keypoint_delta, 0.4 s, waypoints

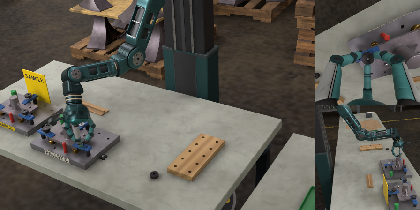R -363 993 1418, 0 100 1, -6 -1 100, 34, tips 0 -26 153, 22 13 153, -21 12 152. Base. Camera 1080, -4 52 85, 100 8 0

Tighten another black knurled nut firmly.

R498500500547499521455500477t500500499i501501499m498501500 B500500500
